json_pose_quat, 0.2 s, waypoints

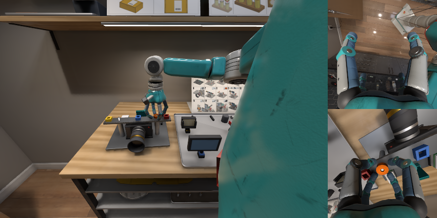R 402 -408 123, 0 1 -100, 85 -52 -1, 38, tips 0 -26 123, 25 0 123, 0 25 123, -24 0 122. L 324 425 627, 0 0 -100, 0 -100 0, 126, tips 0 73 123, 73 0 123, 0 -73 123, -73 0 123. Base. Head -55 28. Camera 128 -74 385, 51 -72 -47, -82 -57 0
{"right": {"position": [0.402, -0.408, 0.123], "rotation": [0.005, -0.872, -0.490, -0.001], "gripper": 0.038, "thumb": [0.000, -0.026, 0.123], "index": [0.025, 0.000, 0.123], "middle": [0.000, 0.025, 0.123], "ring": [-0.024, 0.000, 0.122]}, "left": {"position": [0.324, 0.425, 0.627], "rotation": [0.001, 1.000, 0.000, 0.000], "gripper": 0.126, "thumb": [0.000, 0.073, 0.123], "index": [0.073, 0.000, 0.123], "middle": [0.000, -0.073, 0.123], "ring": [-0.073, 0.000, 0.123]}, "base": [0.000, 0.000, 0.000], "head": [-0.960, 0.490]}

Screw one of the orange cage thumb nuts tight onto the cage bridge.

{"right": {"rotation": [0.004, -0.715, -0.699, 0.001], "thumb": [0.000, -0.027, 0.123], "index": [0.026, 0.000, 0.123], "middle": [0.000, 0.025, 0.122], "ring": [-0.027, 0.000, 0.123]}}
